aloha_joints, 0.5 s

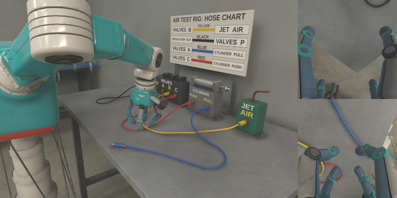R joints 113 103 -116 125 111 -68 -106, 347 -384 97, 0 18 -98, -77 63 11, 41, tips 0 -27 123, 27 0 123, 0 27 123, -27 0 123. L joints 104 89 -87 123 -69 86 -36, 370 326 171, 0 0 -100, 0 -100 0, 126, tips 0 73 123, 73 0 123, 0 -73 123, -73 0 123. Torso joints 383. Base. Camera 46 -945 385, 48 82 -31, 86 -51 -1
[1.821, 1.556, -1.513, 2.148, -1.202, 1.508, -0.633, 1.00, 0.000, 0.073, 0.123, 0.073, 0.000, 0.123, 0.000, -0.073, 0.123, -0.073, 0.000, 0.123, 1.974, 1.791, -2.023, 2.174, 1.929, -1.185, -1.849, 0.32, 0.000, -0.027, 0.123, 0.027, 0.000, 0.123, 0.000, 0.027, 0.123, -0.027, 0.000, 0.123, 0.383, 0.000, 0.000, 0.000]

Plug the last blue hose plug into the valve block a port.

[1.820, 1.556, -1.513, 2.149, -1.203, 1.507, -0.632, 1.00, 0.000, 0.073, 0.123, 0.073, 0.000, 0.123, 0.000, -0.073, 0.123, -0.073, 0.000, 0.123, 1.966, 1.754, -2.057, 2.330, 1.883, -1.186, -2.339, 0.32, 0.000, -0.027, 0.123, 0.027, 0.000, 0.122, 0.000, 0.027, 0.123, -0.028, 0.000, 0.123, 0.383, 0.000, 0.000, 0.000]
